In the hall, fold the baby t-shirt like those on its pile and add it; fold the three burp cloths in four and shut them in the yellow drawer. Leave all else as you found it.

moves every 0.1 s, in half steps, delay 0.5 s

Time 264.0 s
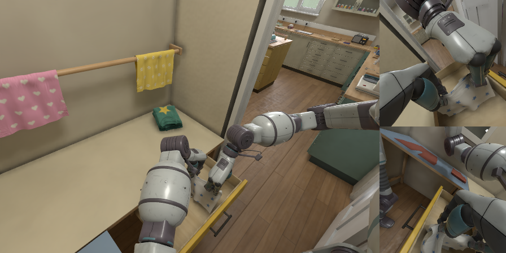C538 R548673365500600499432500427000t520547654i530564655m504559653e667608428 L525675387501600500431501427000t521453654i531436655m506439653e497631259

hold
hold
hold
hold
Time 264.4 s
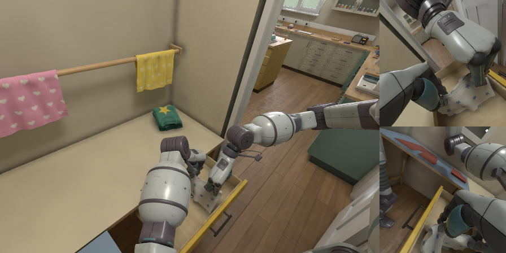C538 R548673365500600500432500427000t520547654i530564655m504559653e667607428 L525675387501600500431501427000t521453654i531436655m506439653e497631259

Le510508502
Le534526505
L501500502e552540508
L501500502e559542510
L500500500500500503500e562540513
Le549528510
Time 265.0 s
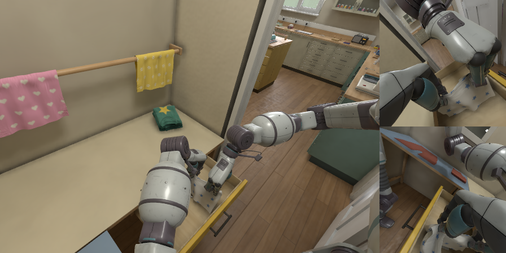C538 R548673365500600500432500427000t520547654i530564655m504559653e667607428 L525675387501600500431501427000t521453654i531436655m506439653e497631259

hold
hold
hold
hold
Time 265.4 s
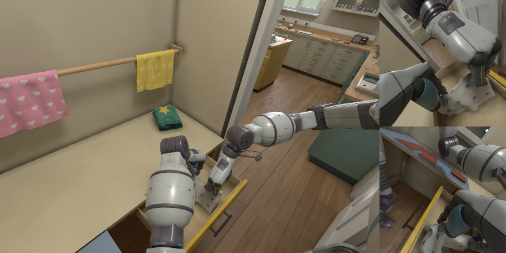C538 R548672365500600500432500427000t520547654i530564655m504559653e667607428 L525675388501600500431501427000t521453654i531436655m506439653e509640261

hold
hold
hold
hold
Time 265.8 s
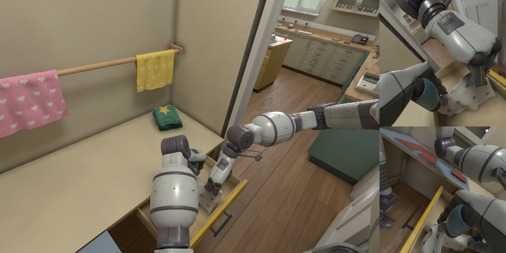C538 R548673365500600500432500427000t520547654i530564655m504559653e667607428 L525675387500600500431500427000t521453654i531436655m506439653e512641261

hold
R496506495 L495504497
R491512489 L489510491
R484516482 L484516482
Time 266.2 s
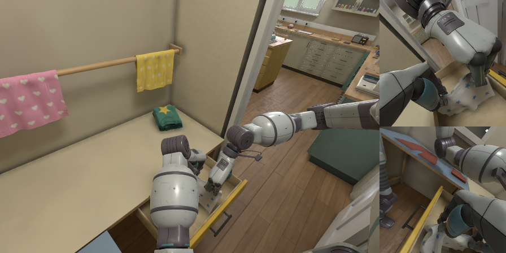C538 R548673365500600500432500427000t520547654i530564655m504559653e667607428 L525675387500600500431500427000t521453654i531436655m506439653e512641261

R478518474 L479518476
R474516470 L473516473
R471512470 L471512470
R471510470 L470508468
R471510467 L470506468
R471510467 L470508468
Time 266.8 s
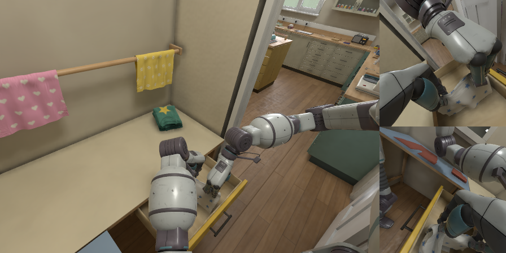C538 R546675363500600499432500427000t520547654i530564655m504559653e663611426 L522677385500600500431500427000t521453654i531436655m506439653e511641258

R471512467 L471512470
R472514468 L471516470
R472518471 L472518471
R472520471 L473518473
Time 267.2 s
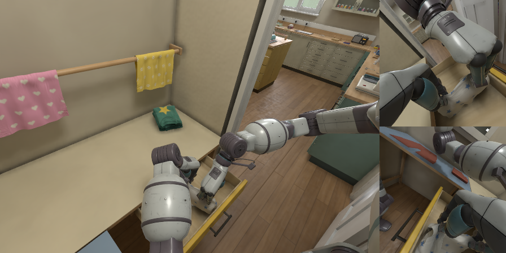C538 R539678356500600499432500427000t520547654i530564655m504559653e656616423 L516680378500600500431500427000t521453654i531436655m506439653e509640251

R474522470 L473520473
R476524473 L475522474e503502479
R479522476 L478524474
R484520482 L483520480
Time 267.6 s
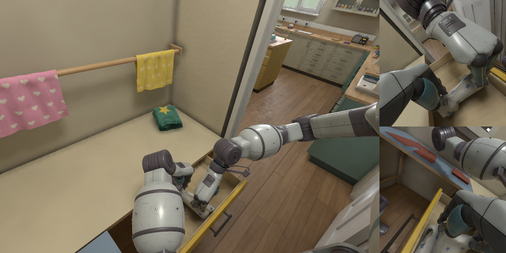C538 R533681350500600500432500427000t520547654i530564655m504559653e649621419 L510682372500600500431500427000t521453654i531436655m506439653e508639245

R488512489 L488510489
R495508494 L495506497
L499504498
hold
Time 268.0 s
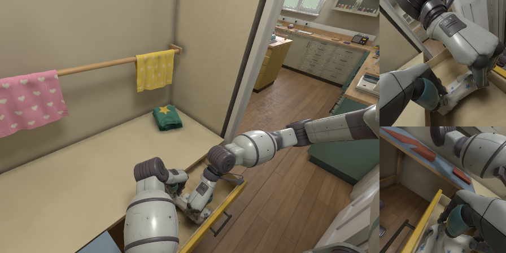C538 R528686344500600499432500427000t520547654i530564655m504559653e643626415 L505687366500600500431500427000t521453654i531436655m506439653e508639240

hold
R497504497 L499504498
R495508494 L493508495
R491512489 L488512492
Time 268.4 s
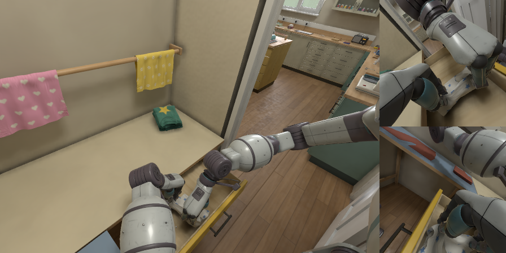C538 R526688342500600500432500427000t520547654i530564655m504559653e641628413 L502689364500600500431500427000t521453654i531436655m506439653e508638239

R488516486 L485514489
R487520485 L484518488
R487520485 L482520486
R487518482 L484518485
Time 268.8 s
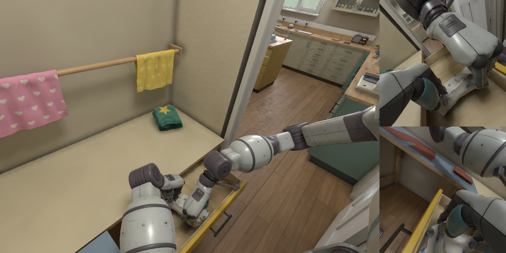C538 R525689341500600499432500427000t520547654i530564655m504559653e641628413 L502690363500600500431500427000t521453654i531436655m506439653e508638239

R487520482 L484518485
R487520482 L484518485
R486518483 L484518485
R487518485 L484516488
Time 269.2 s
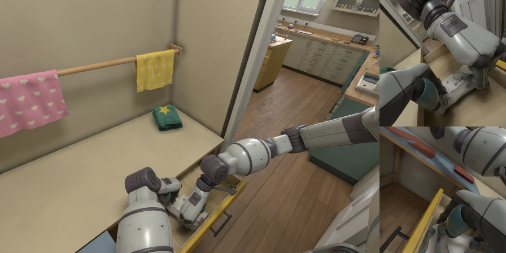C538 R522693338500600500432500427000t520547654i530564655m504559653e638630410 L499694361500600500431500427000t521453654i531436655m506439653e507638237

R487518485 L484516488
R489514488 L488512489
R493510492 L491508492
R498504494
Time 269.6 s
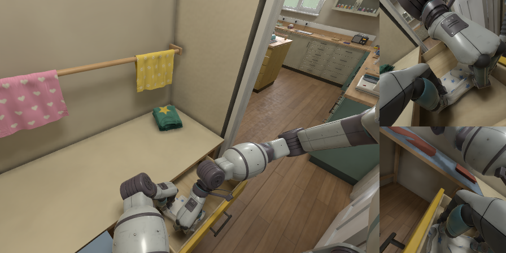C538 R519697335500600500432500427000t520547654i530564655m504559653e634633407 L496698357500600500431500427000t521453654i531436655m506439653e507638235

L497500500
hold
hold
hold
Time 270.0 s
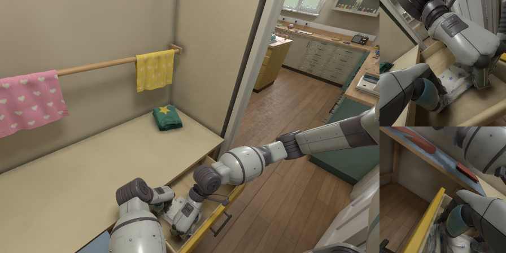C538 R517700333500600500432500427000t520547654i530564655m504559653e632634404 L493700355500600500431500427000t521453654i531436655m506439653e507637233

Rt505532486i498478490m503494496 Lt504468486i498522490m500505496
Rt503511495i499496497m502508500 Lt502489495i499504497m500493500
Rt501493499i499512500m501517501 Lt501507499i500486500m500484501
Rt501488500i498512499m501516500 Lt501511500i501487499m500483502
Rt501485501i499516499m501515500 Lt501514501i500485499m500487502
Rt500492501i500508500m500507501 Lt500507501i500493500m500495501
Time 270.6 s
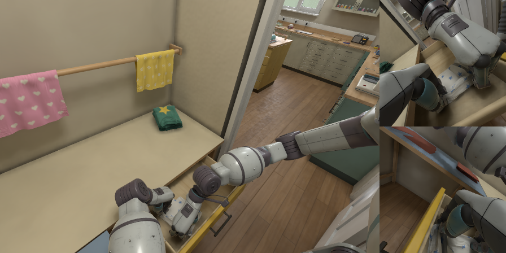C538 R517700332500600500432500427000t520547654i531564655m504559653e632635404 L493701355500600500431500427000t521453654i530436655m506439653e507637233

Rt500498500i500503500m500502500 Li500498500
Rt500501500m500499500 Lt500499500
hold
Rm500499500 Li500501500
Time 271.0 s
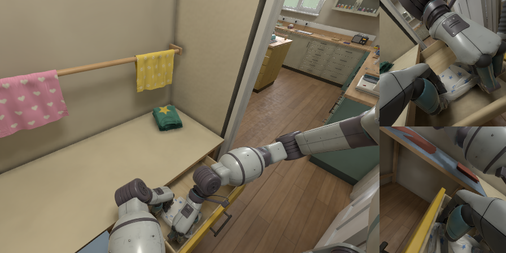C538 R517700332500600500432500427018t521538653i529576654m506578654e632635404 L493700355500600500431500427019t521462653i530422654m506422654e507637233

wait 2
R500494500 L500496500
R497486500 L499488498
R497474500 L499476498
R497466500 L500468497
R498458501 L500464497
R500454500 L502460499
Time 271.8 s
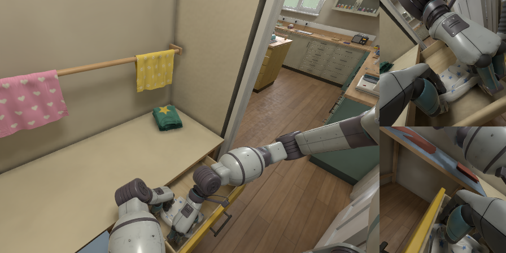C538 R517700332500600499432500427022t521537653i529580654m506579654e632635404 L493700355500600500431500427022t521463653i530421654m506420655e507637233

R503452503 L504456502
R504452505 L507456502
R505454509 L507458502
R505458509 L505458503
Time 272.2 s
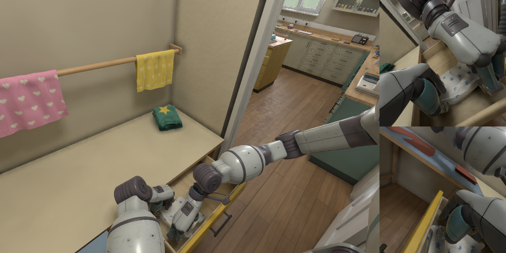C538 R516694332500600500432500427022t521537653i529580654m506579654e631633406 L493695355500600500431500427022t521463653i530421654m506420655e506636232

R511462512 L507460508
R514464517 L509462513
R521466524 L512464516
R525468529 L514464519
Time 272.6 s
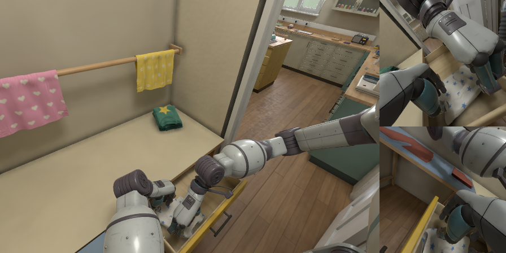C538 R517684333500600500432499427022t521537653i529580654m506579654e631631409 L494686355500600500431500427022t521463653i530421654m506420655e503634231

R527472527 L516468521
R525476529 L516472521
R521482524 L513478518
R516488518 L510484515
